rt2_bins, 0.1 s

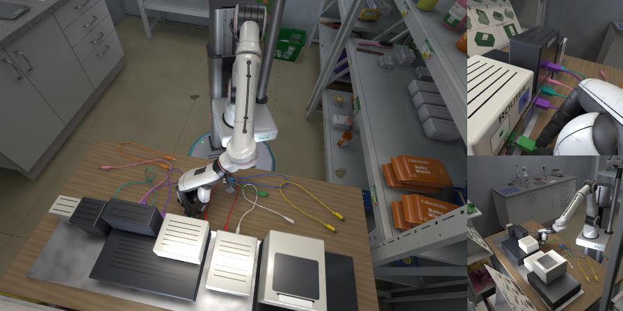R 566 -302 44, 40 -19 -90, -38 -93 3, 0, tips 21 53 177, 23 74 179, 9 61 101, -14 57 89, -30 57 81. Base. Camera 866 -269 810, -54 18 -82, 23 97 5

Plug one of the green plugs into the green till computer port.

0 128 128 129 130 132 128 255 128 128 128 128 128 128 128 128 128 128 128 127 128 128 128 128 128 128
